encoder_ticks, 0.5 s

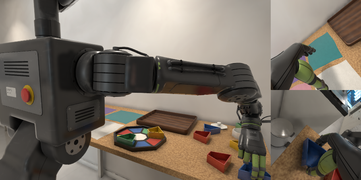R joints 86 54 -120 46 -76 100 -13, 398 -557 29, 0 1 -100, -100 -4 0, 68, tips 15 5 125, 23 88 125, 6 88 125, -10 40 61, -21 40 55. L joints 55 32 -33 106 37 -102 37, 546 196 211, 0 0 -100, -100 0 0, 96, tips 15 12 123, 21 -106 124, 4 -106 125, -13 -107 122, -28 -104 102. Torso joints 412. Base. Camera -263 -453 386, 86 49 -14, 50 -87 1
3023,2658,682,2574,1188,3191,1896,68,15,5,125,23,88,125,6,88,125,-10,40,61,-21,40,55,2677,2408,1673,3250,2469,887,2468,96,15,12,123,21,-106,124,4,-106,125,-13,-107,122,-28,-104,102,412,0,0,2048

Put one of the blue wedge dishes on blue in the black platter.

3083,2690,683,2628,1170,3235,1917,54,16,20,124,23,78,125,6,82,124,-10,41,57,-21,40,52,2677,2409,1673,3250,2470,886,2468,96,15,12,123,21,-106,124,4,-106,125,-13,-107,122,-28,-104,102,412,0,0,2048
